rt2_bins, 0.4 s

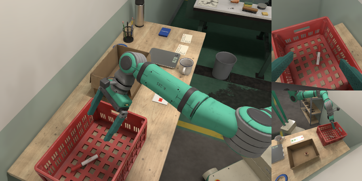R 800 -268 278, 56 9 -82, 17 -98 1, 128. Camera 854 217 953, -27 -64 -72, -92 39 0

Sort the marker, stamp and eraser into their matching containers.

0 124 129 132 129 129 127 1
